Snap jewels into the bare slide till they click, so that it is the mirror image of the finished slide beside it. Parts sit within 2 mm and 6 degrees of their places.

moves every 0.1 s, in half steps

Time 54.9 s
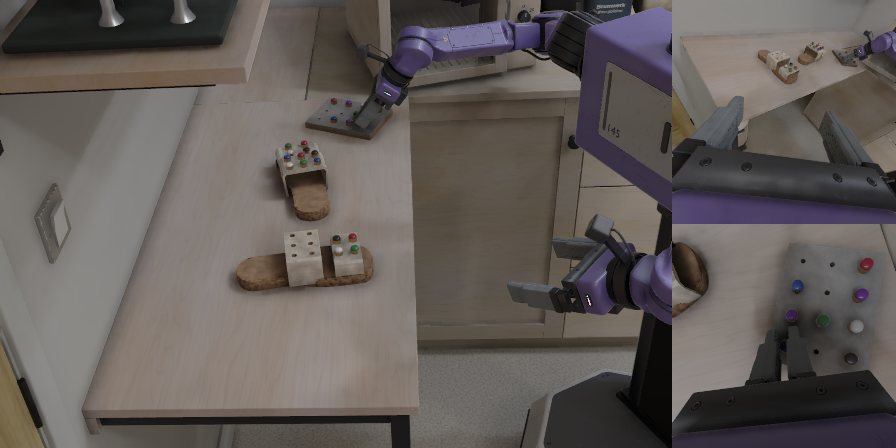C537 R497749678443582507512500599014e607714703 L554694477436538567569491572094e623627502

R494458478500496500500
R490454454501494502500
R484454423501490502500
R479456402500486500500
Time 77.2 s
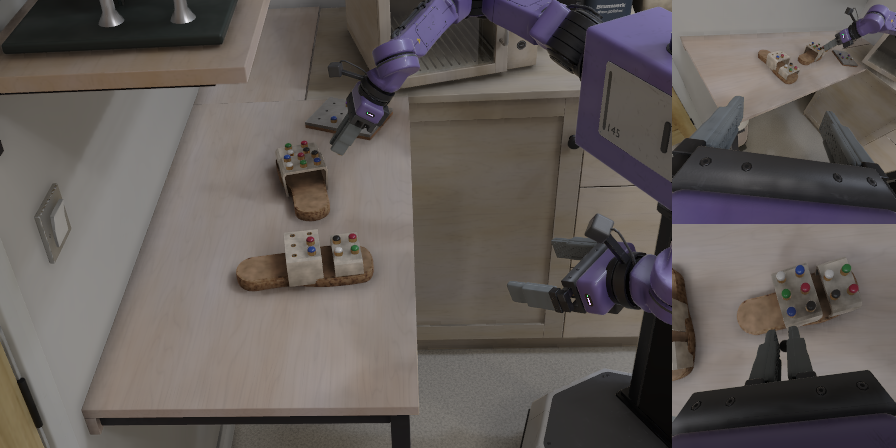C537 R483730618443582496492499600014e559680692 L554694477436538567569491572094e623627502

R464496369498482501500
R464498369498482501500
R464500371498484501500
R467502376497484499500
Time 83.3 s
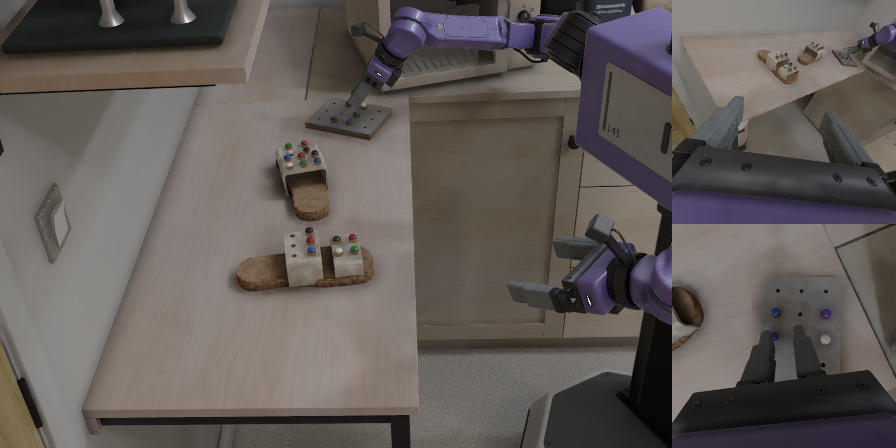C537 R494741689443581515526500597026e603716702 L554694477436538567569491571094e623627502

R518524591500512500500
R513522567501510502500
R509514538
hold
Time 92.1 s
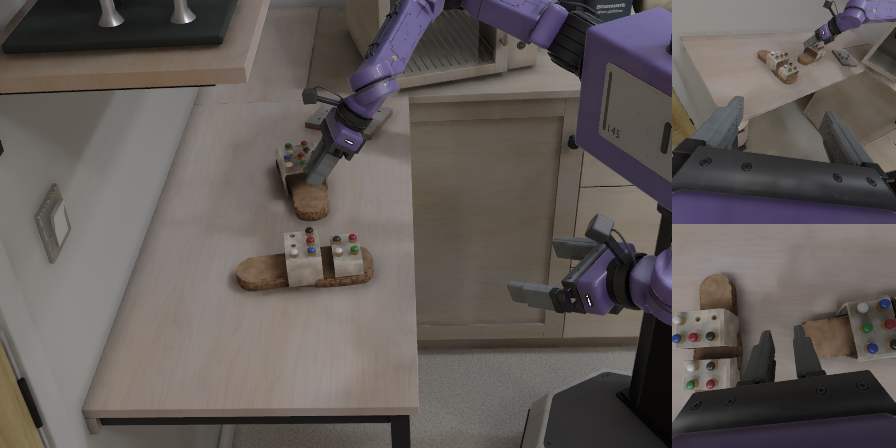C537 R472730595442581489482500598025e544668672 L554694477436538567569491571094e623627502

R526506631499516498500
R528506631502516499500
R527508629502516499500
R527510629502516499500
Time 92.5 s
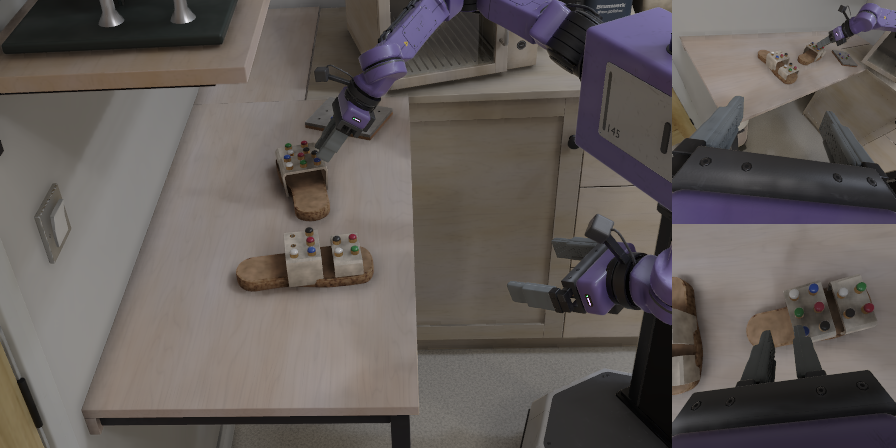C537 R477731620441581495492501600025e556678689 L554694477436538567569491571094e623627502

R525512630502516499500
R526514631502516499500
R526514631502516499500e592602541
R528516631502516499500
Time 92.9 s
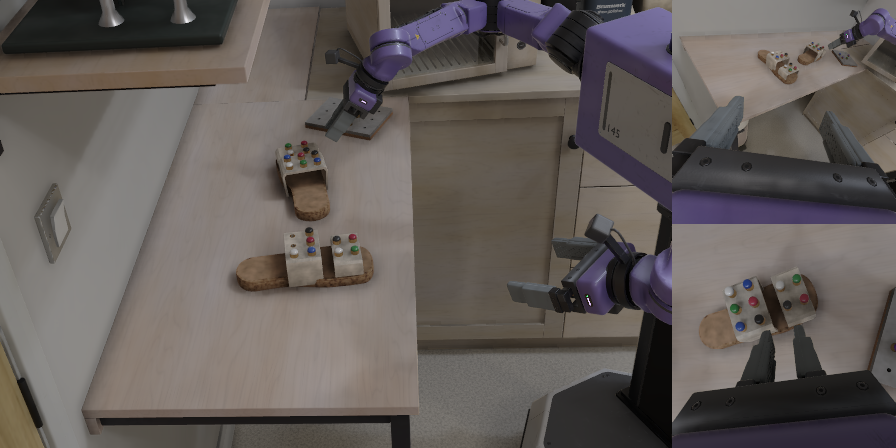C537 R482733642441581500501501600025e572696700 L554694477436538567569491571094e623627502

R528518631502516499500
R528520631502516499500
R526522631502516499500
R526524631502516499500
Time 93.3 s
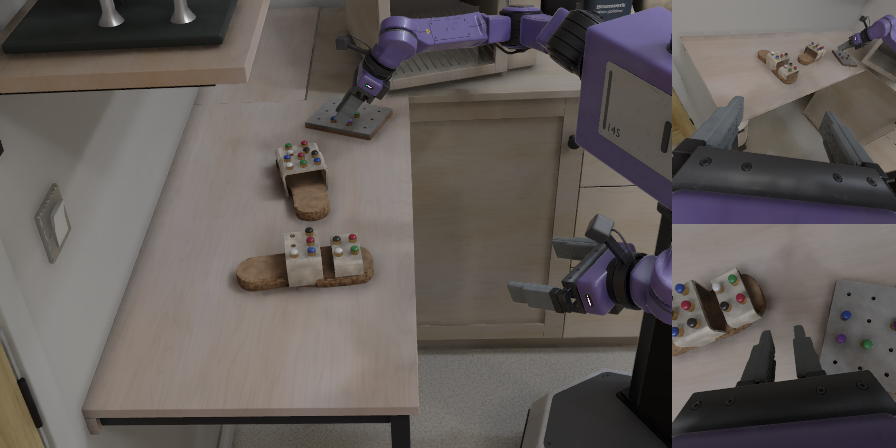C537 R487736664441581505510501600025e588709703 L554694477436538567569491571094e622627502

R525526630502516499500
R525530621502516499500
R522530609502514499500
R518530586502512499500
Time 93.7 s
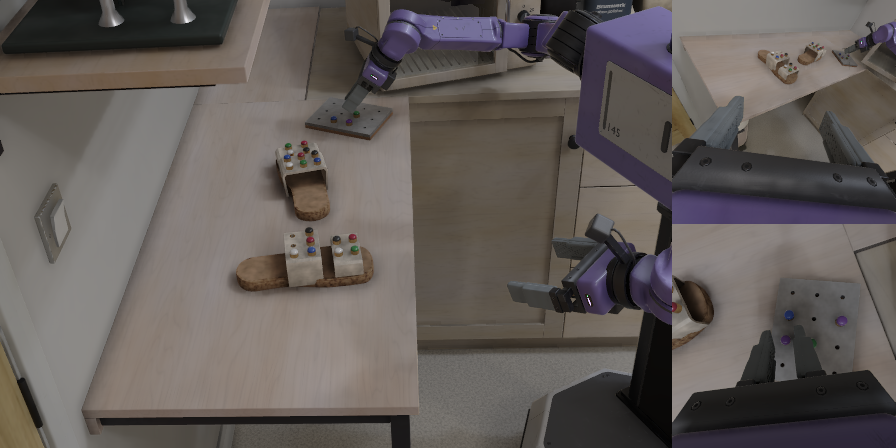C537 R491741685443581510518500598025e600715702 L554694477436538567569491571094e622627502

R512524565
R508516536502506499500
hold
hold
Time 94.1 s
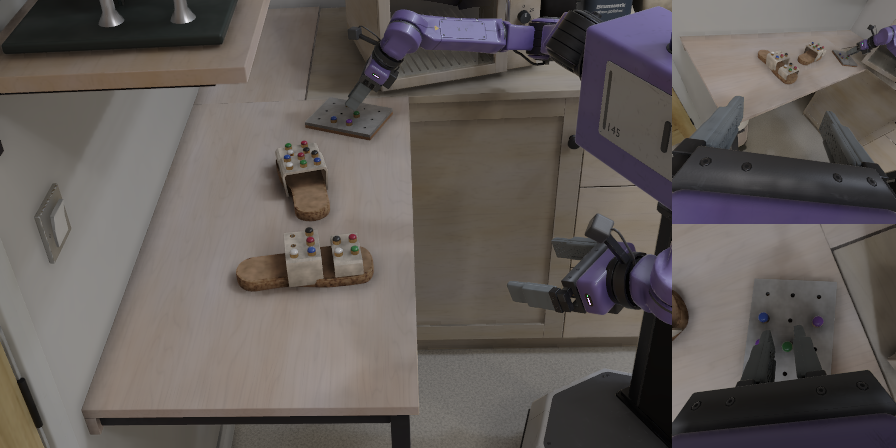C537 R492744691443581513521500598025e604717701 L554694477436538567569491572094e622627502

R500500500500500500500
hold
hold
R500516500
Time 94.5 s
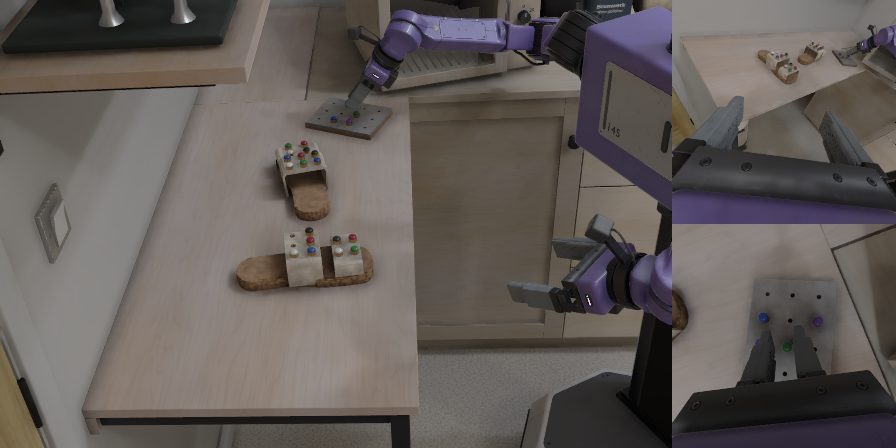C537 R492744691443581513521500598025e604717701 L554694477436538567569491572094e622627502

R500530500
R500536500
R500526500
hold
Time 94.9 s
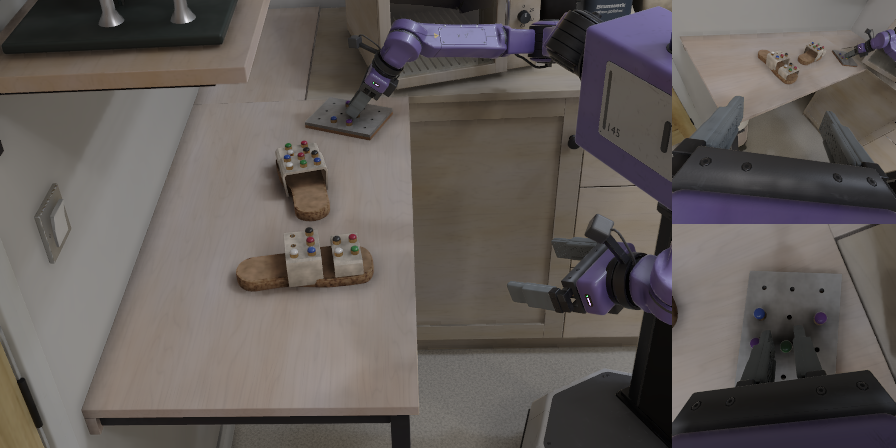C537 R492749691443581513521500598025e605718701 L554694477436538567569491572094e622627502

hold
R500500500
R500500500501500502474
hold
hold
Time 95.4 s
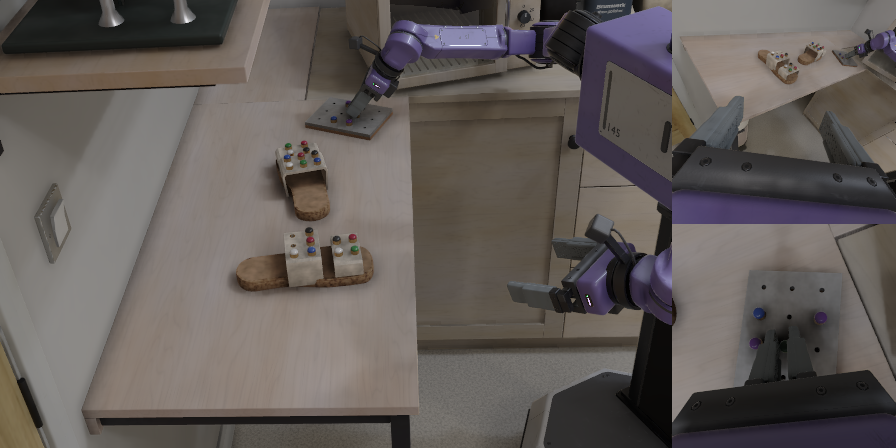C537 R492750691442581513521500598014e605719701 L554694477436538567569491572094e622627502

hold
R500498500
R500484500
R500470496
R495456476500496500500
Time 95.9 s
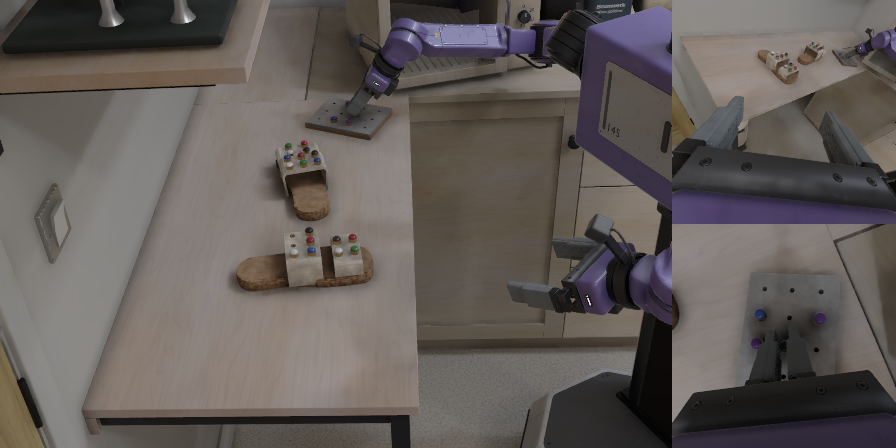C537 R492748691442581513521500598013e605718701 L554694477436538567569491572094e622627502

R491454451500494500500
R482454418499490498500
R476458396499488498500
R472462378500486500500
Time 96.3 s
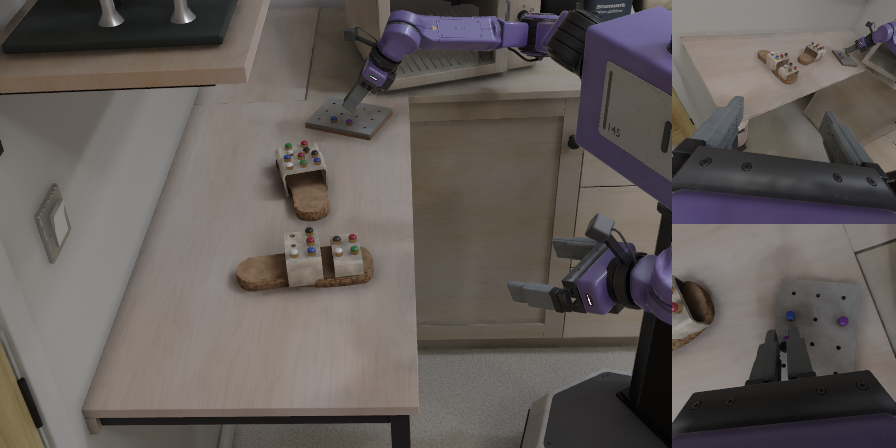C537 R490740680442581510517500599013e598714702 L554694477436538567569491572094e622627502

R471468372500484500500
R472472369498484501500
R472476369498484501500
R472478369498486501500
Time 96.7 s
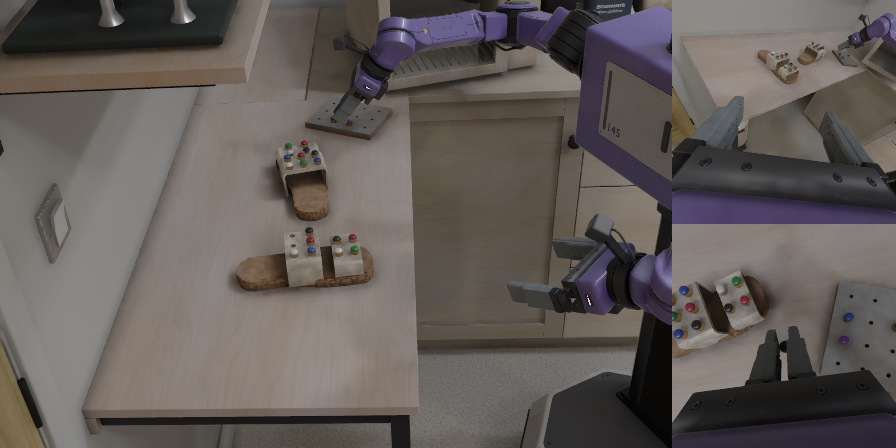C537 R485735657442581505508500600013e584706703 L554694477436538567569491572094e622627502

R472480368500484500500
R471484366500484500500
R471486366500484500500
R471488366498486501500
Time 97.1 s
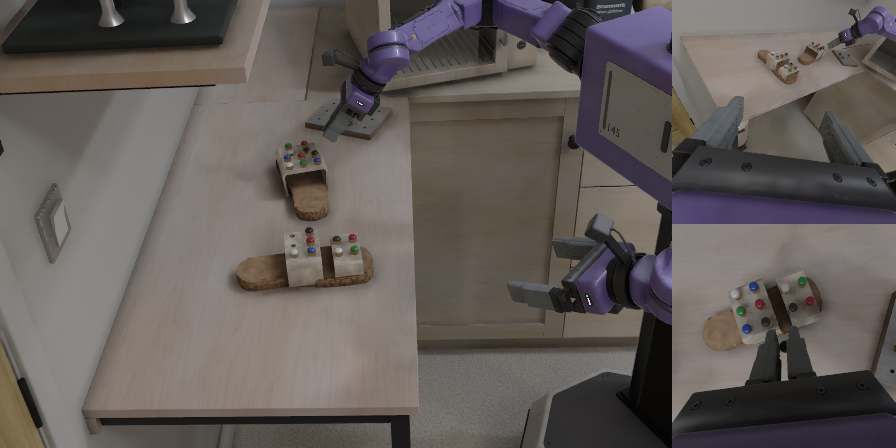C537 R480732637442581501500499600013e567689698 L554694477436538567569491572094e622627502

R470488368498486501500
R472492368498484501500
R471492366498484501500
R472494363497484499500
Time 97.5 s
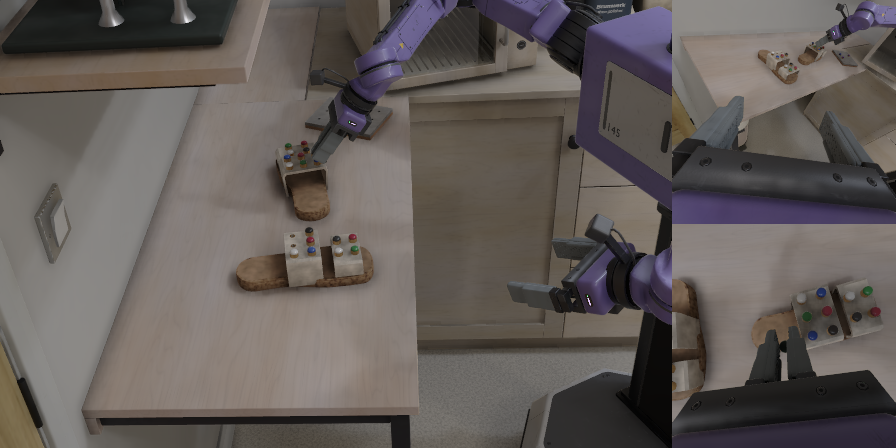C537 R474730611441581495490499600013e552671683 L554694477436538567569491572094e622627502

R472496363497484499500
R470498364497484499500
R471500366498484501500
R471502372498484501500
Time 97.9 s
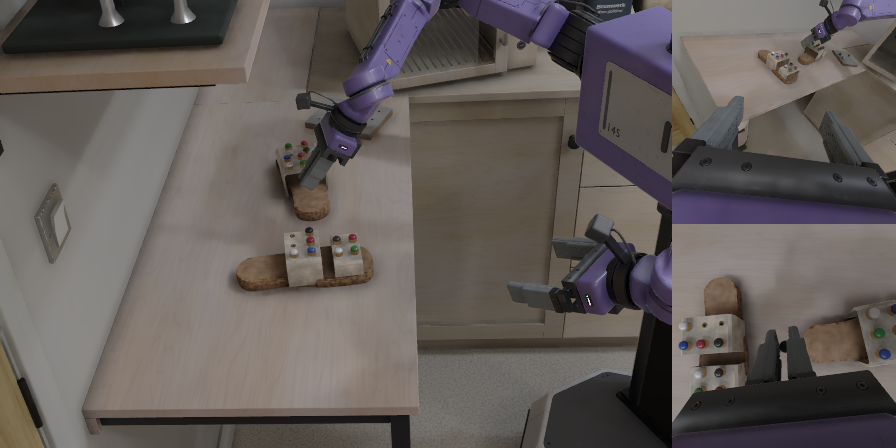C537 R469730588443581490482499598013e541665664 L554694477436538567569491572094e622627502

R475504384498486501500
R480506405498488501500
R485506430
R490504460498496501500
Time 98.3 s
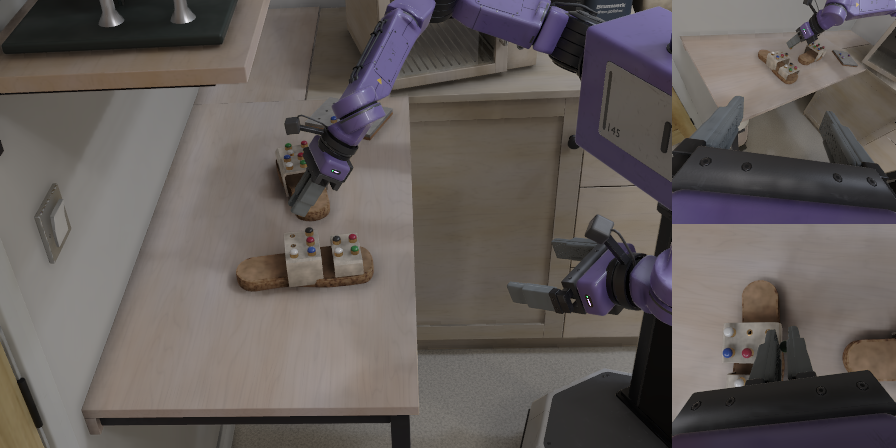C537 R466731571444581486475499597013e536665649 L554694477436538567569491572094e622627502

R494500483498498501500
hold
R500498500
hold
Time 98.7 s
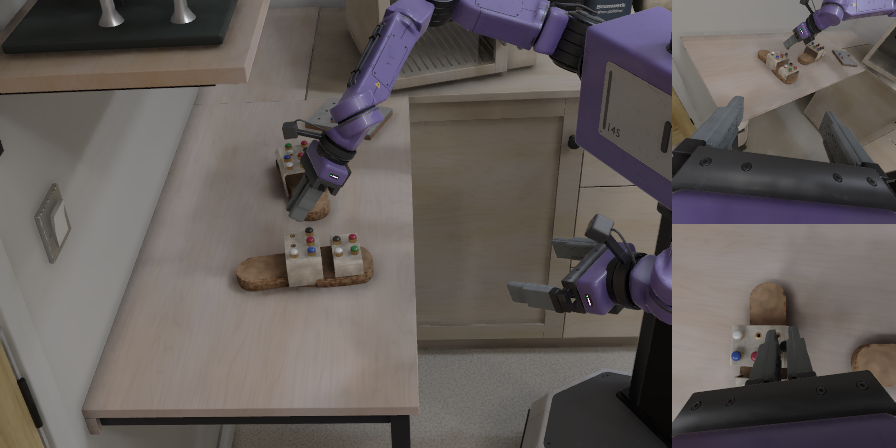C537 R465731568443581485474500596013e535665647 L554694477436538567569491572094e622627502

R499500498
R494500483
R490502465
R487506449
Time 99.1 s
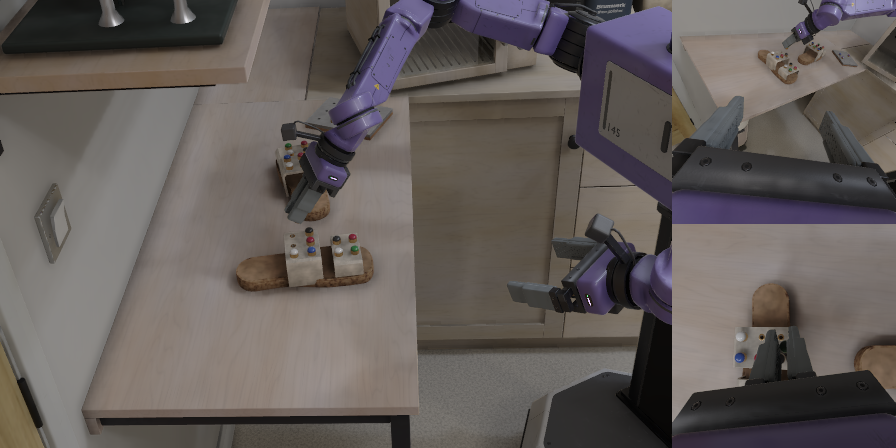C537 R464731565443581485474500596013e535665645 L554694477436538567569491572094e622627502

R486512447
R488516455
R491520467
R496522482
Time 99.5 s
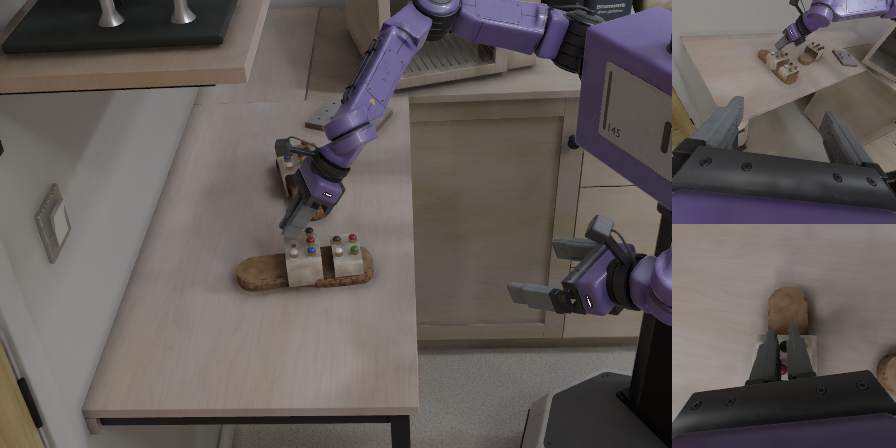C537 R462734557444581485474500597013e533668636 L554694477436538567569491572094e622627502

R499522494
R498520501
R498520501
R496520502
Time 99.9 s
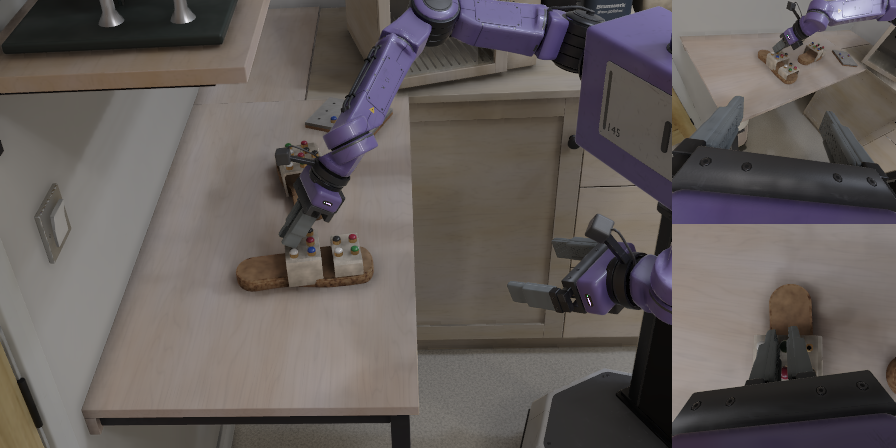C537 R462737556443581484474500596013e533669635 L554694477436538567569491572094e622627502

R496524502
R496526502
hold
hold
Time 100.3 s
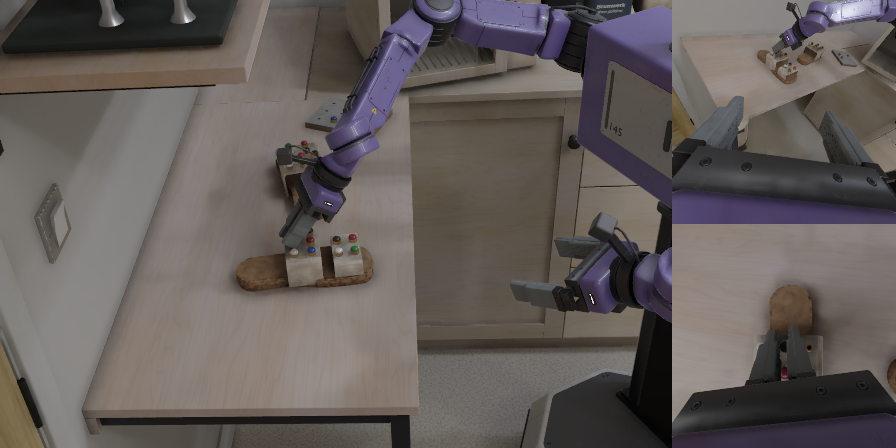C537 R462737556442580484474500596013e533670635 L555694477436538567569492572094e622627502

R495530503
R493534503
hold
hold
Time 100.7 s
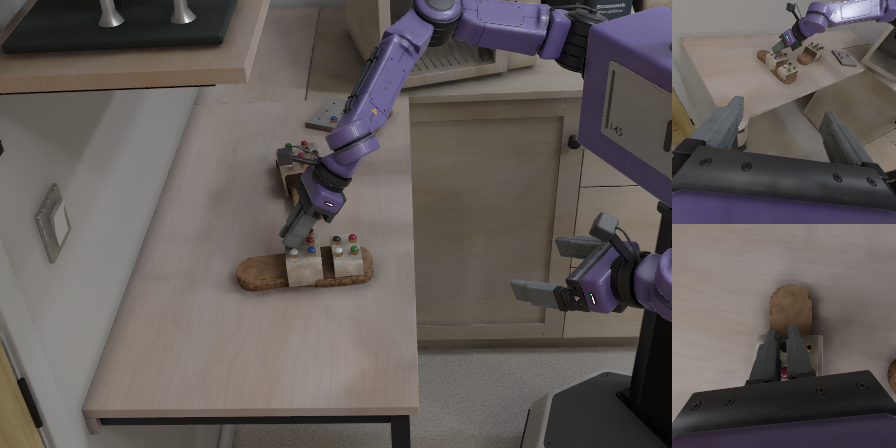C537 R462737556442580484474500596013e533670635 L555693477436538567569492572094e622627502

hold
R496518502
R500504500503500497510
R500500500503500497505
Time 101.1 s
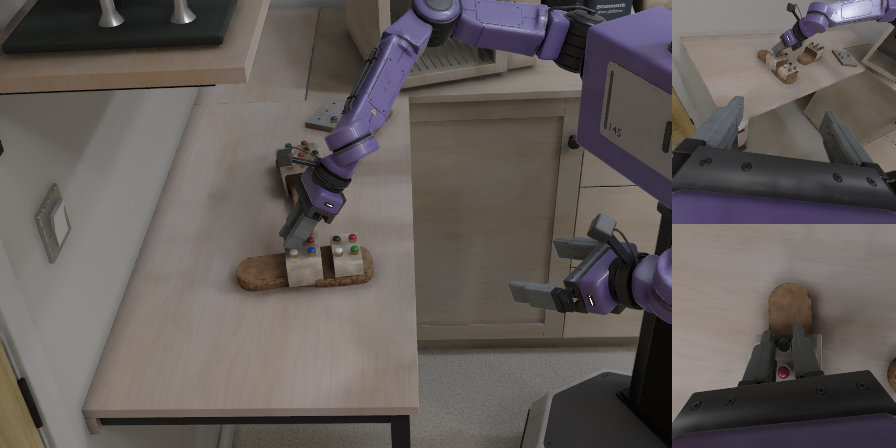C537 R462738556443581485474500596021e533670635 L554694477436538567569491572094e622627502

hold
hold
R504492500
R502480499
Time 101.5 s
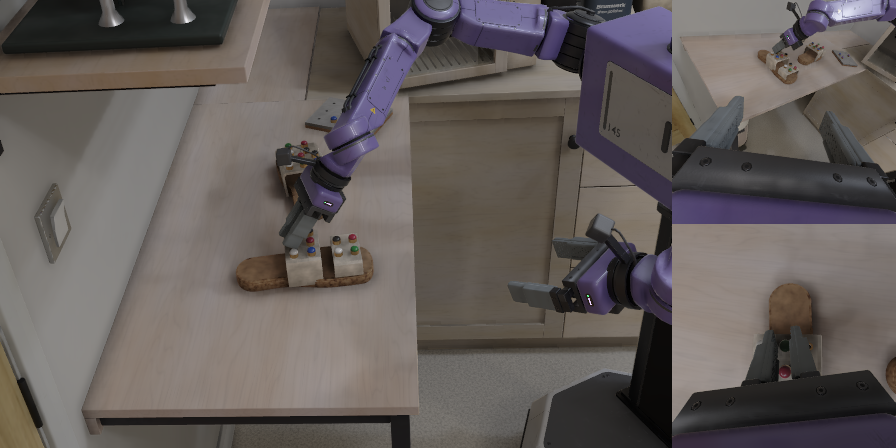C537 R462737556443581485474500596018e533669635 L554694477436538567569491572094e622627502

R500466504
R503460525499502498500
R507464554500506500507
R512474587500510500500
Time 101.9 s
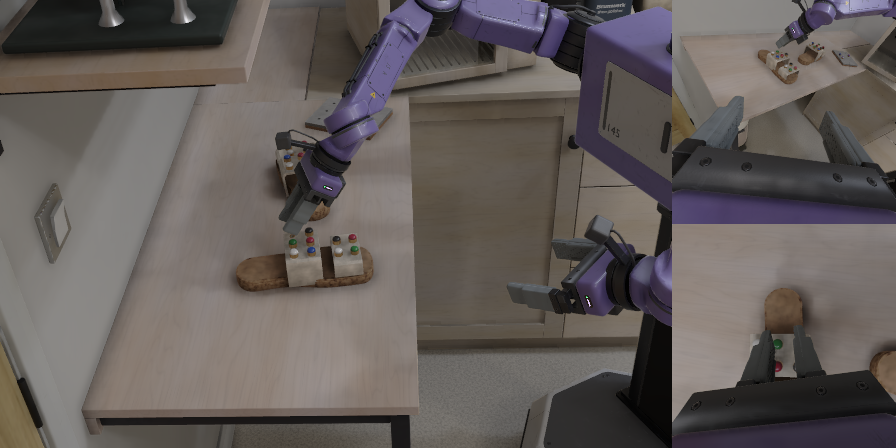C537 R462731560443581485475500597025e534666639 L553694477436538567569491571094e622627502

R513480609500510500500
R515486623500512500500
R515490627500512500500
R518494628500512500500
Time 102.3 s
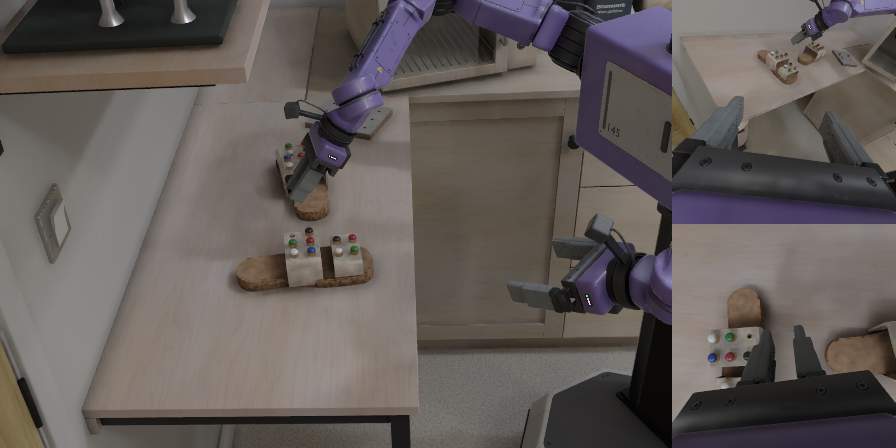C537 R465728582442581489482500598025e538664656 L554694477436538567569491571094e622627502

R518498628500512500500
R519500630502512499500
R517504631502514499500
R517506631502514499500e555544596
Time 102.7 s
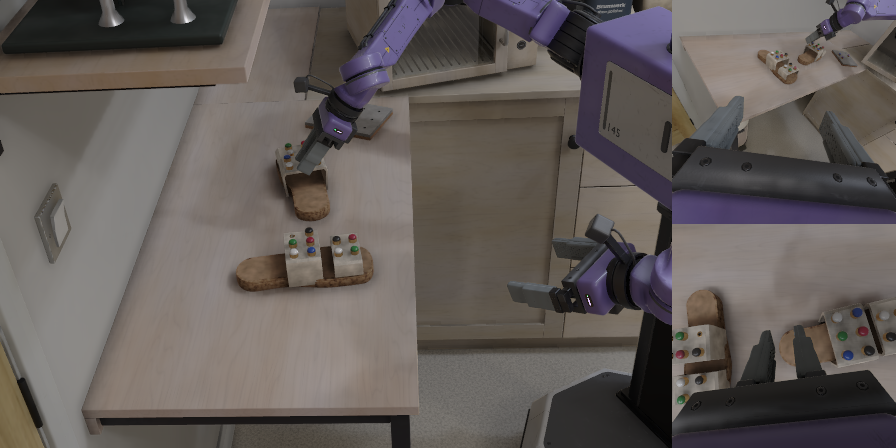C537 R468728605441581493489500599025e546667674 L554694477436538567569491571094e622627502

R517508631502514499500
R517510631502512499500
R517510631500512500500
R517514631500512500500
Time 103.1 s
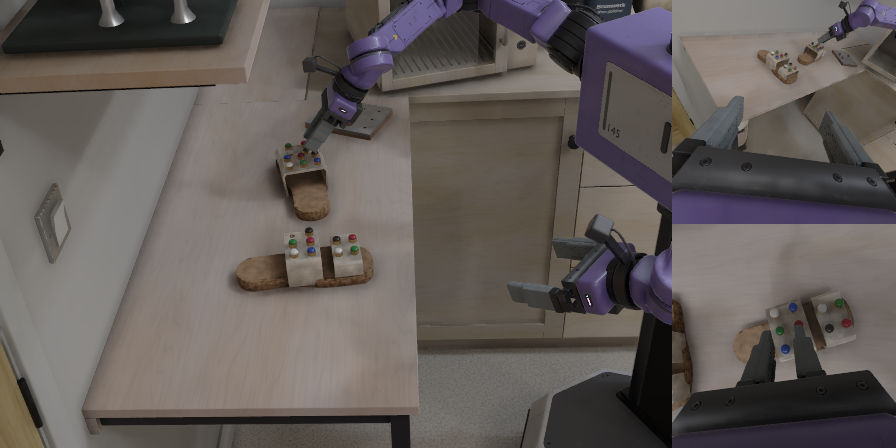C537 R471729625441581497495500600025e557677690 L554694477436538567569491571094e623627502

R517516631500514500500
R517518631502514499500
R516520629502514499500
R516522629502512499500
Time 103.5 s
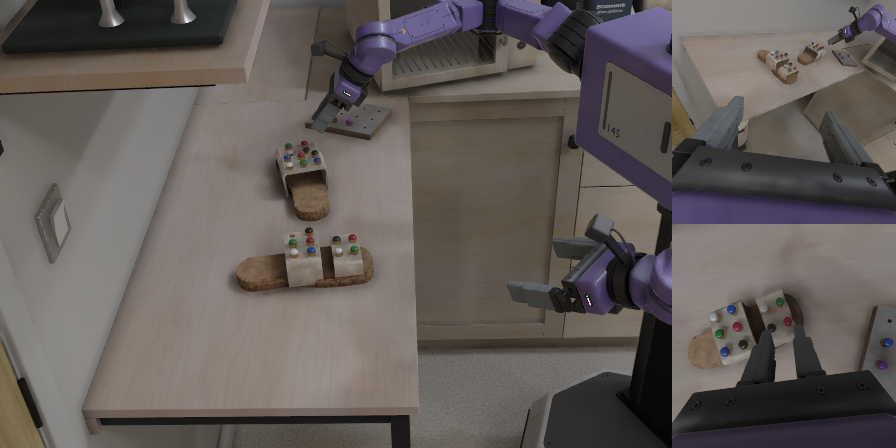C537 R474732650441580502504501600025e571696700 L554694477436538567569491571094e623627502

R516526629502514499500
R517532631502514499500
R516534629502514499500
R514540621502512499500
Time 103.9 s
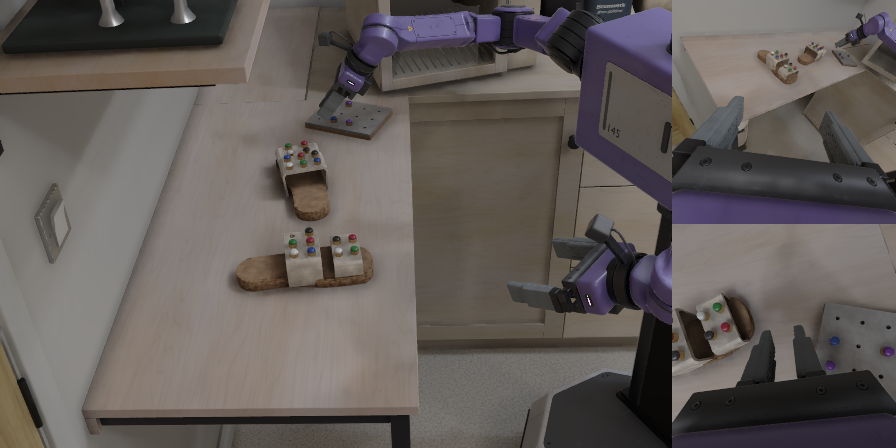C537 R477737672441581506511501599025e583709702 L554694477436538567569491571094e623627502

R513540609503510501500
R511538585502510499500
R509530562
R504518533
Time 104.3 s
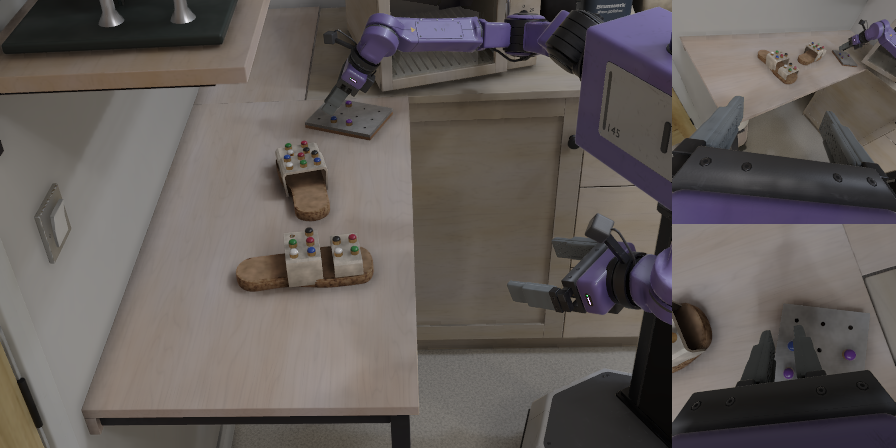C537 R479743686442581509516500599025e591714702 L554694477436538567569491571094e623627502

R502510514501502502500
hold
hold
hold
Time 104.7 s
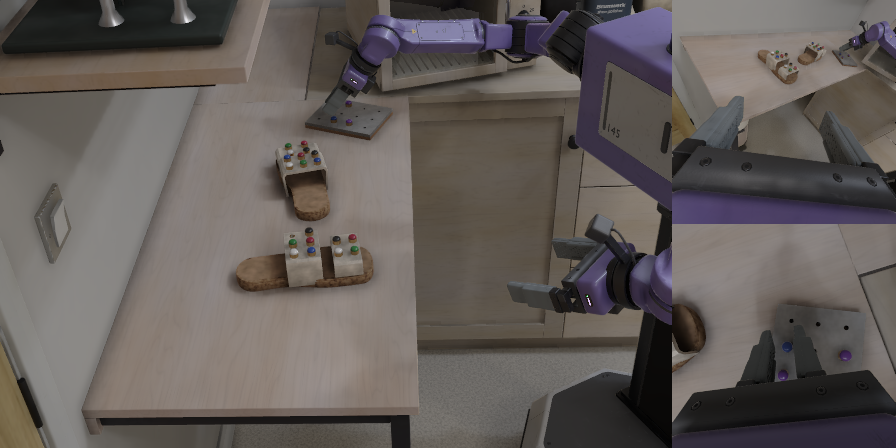C537 R479744687441580510517500599025e592715701 L554694477436538567569491572094e623627502

R500514500
R500528500
R500534500
R500528500
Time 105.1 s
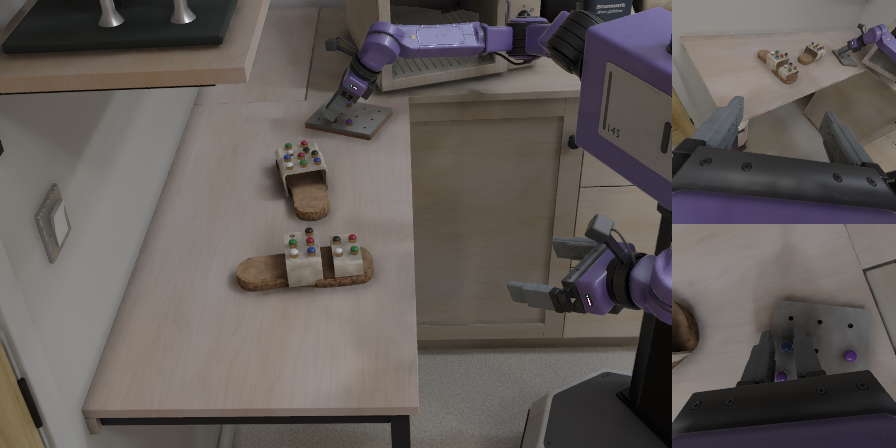C537 R479748687441580510517500599025e592716701 L554694477436538567569491572094e623627502

hold
hold
R502500499
R502500499499500498474
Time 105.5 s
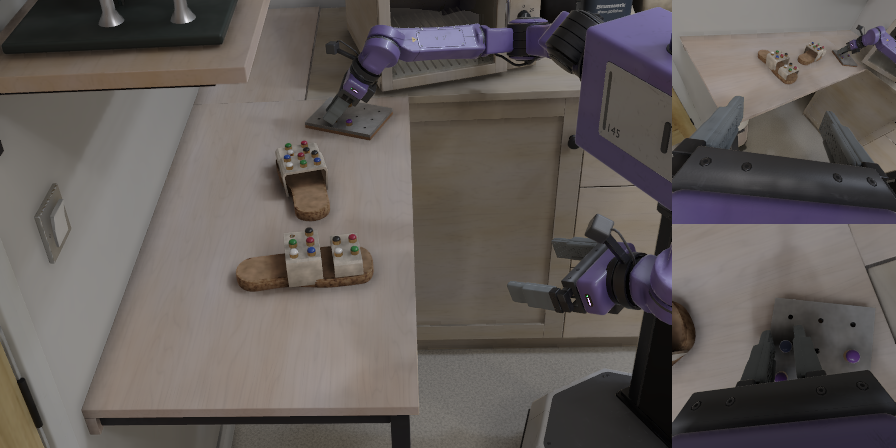C537 R479750687441580510517500599025e593716701 L554694477436538567569491572094e623627502

hold
hold
hold
R500498500
R500484500
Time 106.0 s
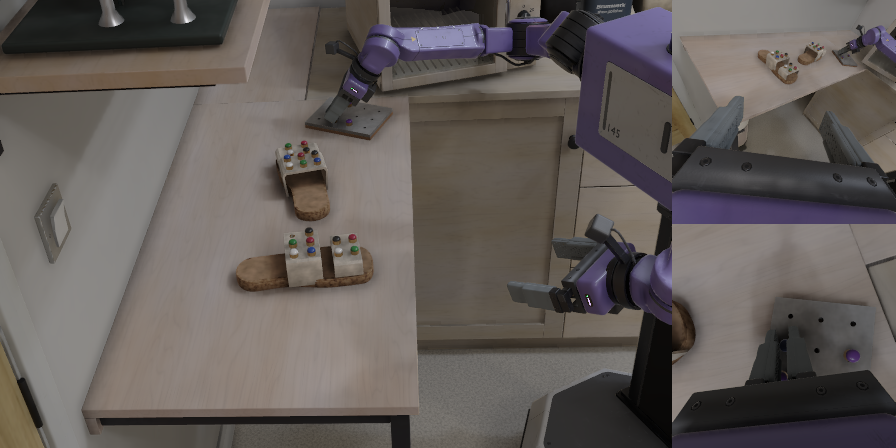C537 R479750687442581510517500599013e592716701 L554694477436538567569491572094e623627502

R498468496
R496456478500498500500
R493450452500494500500
R487450420500490500500
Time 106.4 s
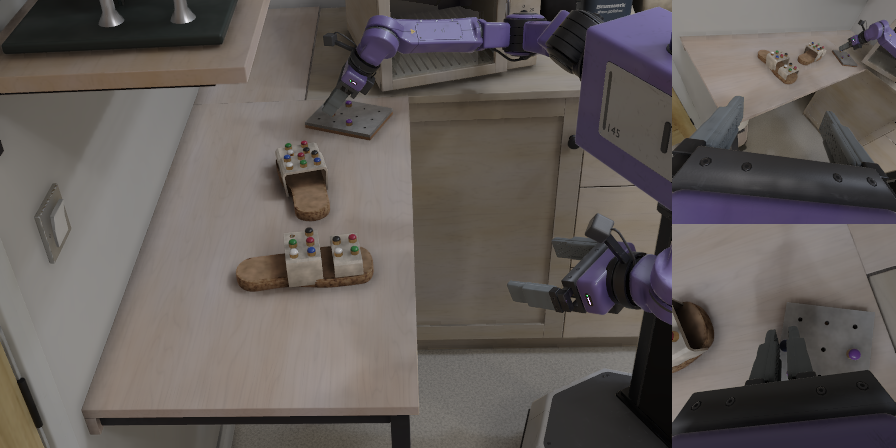C537 R479742682442581509515500599013e590713702 L554694477436538567569491572094e623627502

R483450398500488500500
R482454380500486500500
R481458374500486500500
R481466370500484500500
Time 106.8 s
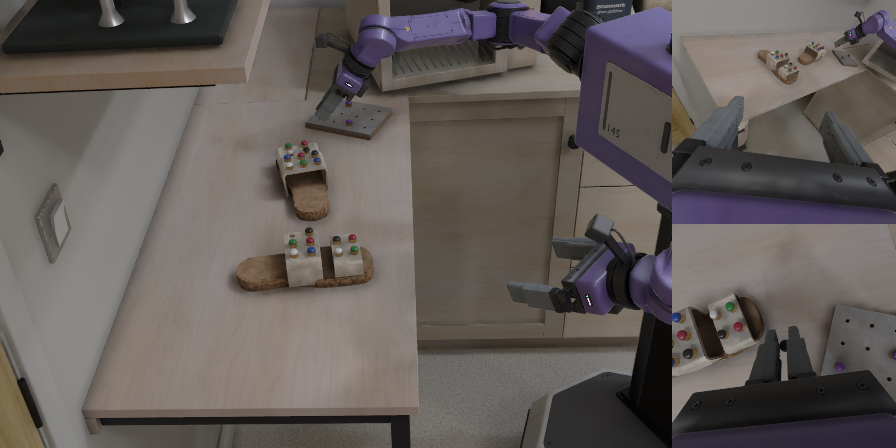C537 R475734662441581504507500600013e581706702 L554694477436538567569491572094e623627502

R481470370500484500500
R481474368498484501500
R481476368498486501500
R480478366498486501500
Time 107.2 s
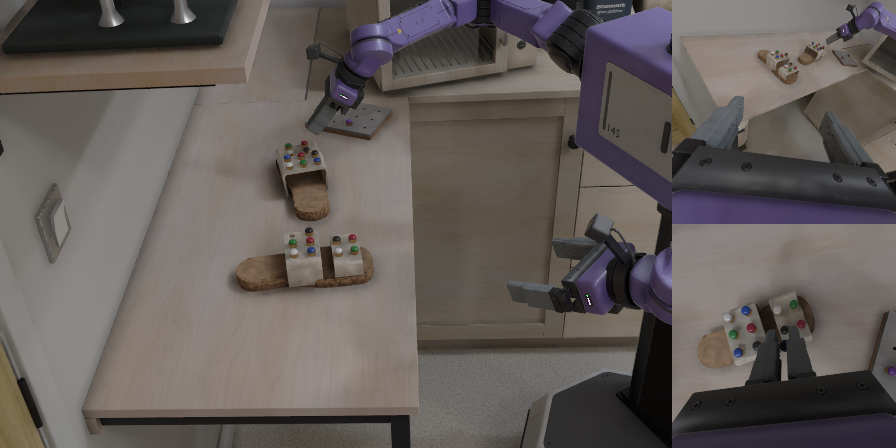C537 R472730642441581500499500600013e567690698 L554694477436538567569491572094e623627502

R480480366500486500500
R480484366498484501500
R482488365498484501500
R482492365498484501500
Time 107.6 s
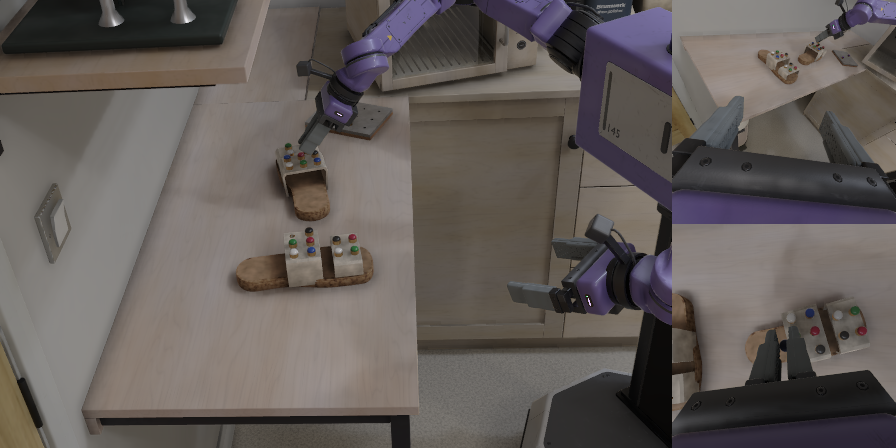C537 R468727616441581495490499599013e554672686 L554694477436538567569491572094e623627502

R481496363498484501500
R481500363498484501500
R481504363497484499500
R480510372498486501500
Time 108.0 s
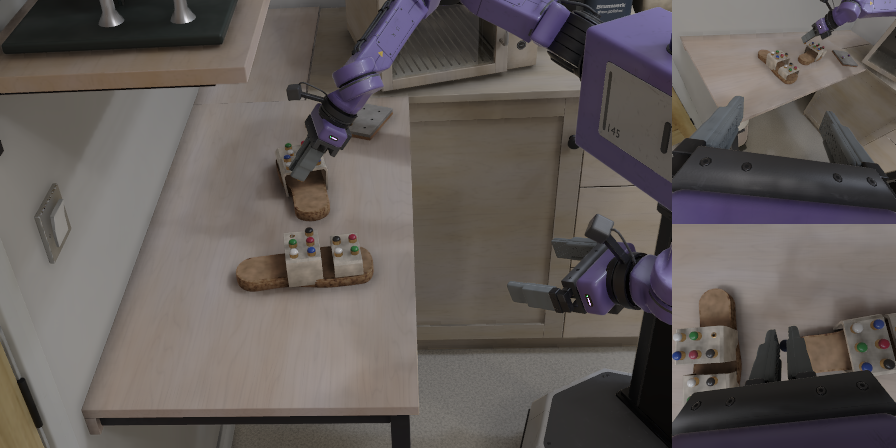C537 R465728592442581489481500598013e544664668 L554694477436538567569491572094e623627502

R483514382498488501500
R486518407498490501500
R489516430498492501500
R493512461
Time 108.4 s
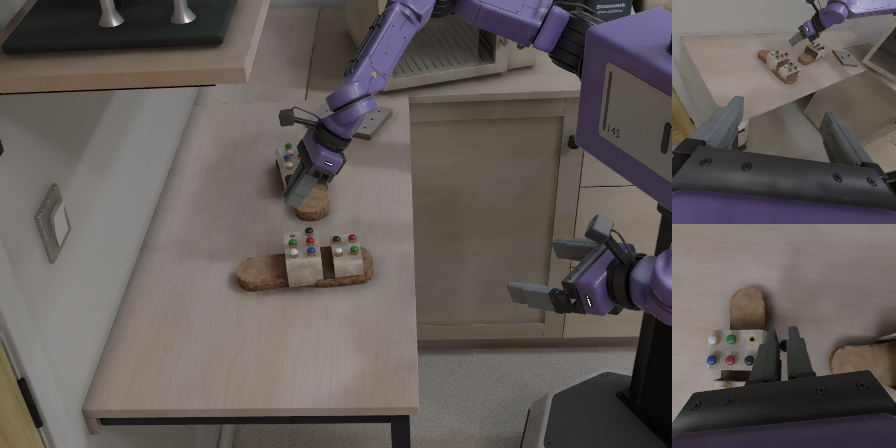C537 R463731576443581486475500597013e538664654 L554694477436538567569491572094e623627502

hold
hold
hold
hold
